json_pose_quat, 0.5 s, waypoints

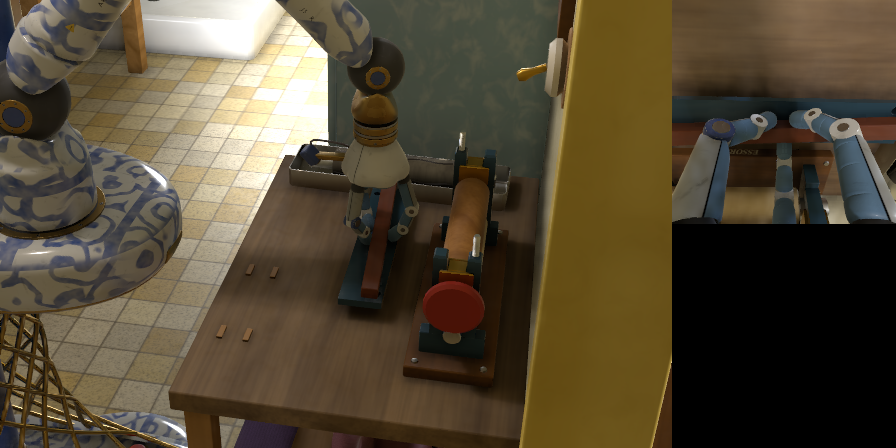R 508 100 47, 1 1 -100, 45 89 1, 23, tips 0 -18 146, 15 7 145, -21 12 147. Base. Camera 726 -1081 840, -19 82 -55, 97 22 0
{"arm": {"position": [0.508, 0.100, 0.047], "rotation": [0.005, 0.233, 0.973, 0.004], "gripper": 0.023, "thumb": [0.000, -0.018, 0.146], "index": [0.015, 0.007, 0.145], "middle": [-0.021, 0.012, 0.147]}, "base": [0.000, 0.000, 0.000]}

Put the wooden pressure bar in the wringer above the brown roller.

{"arm": {"position": [0.519, 0.093, 0.098], "rotation": [0.014, 0.233, 0.972, 0.008], "gripper": 0.008, "thumb": [0.000, -0.012, 0.144], "index": [0.008, 0.010, 0.143], "middle": [-0.008, 0.004, 0.142]}}
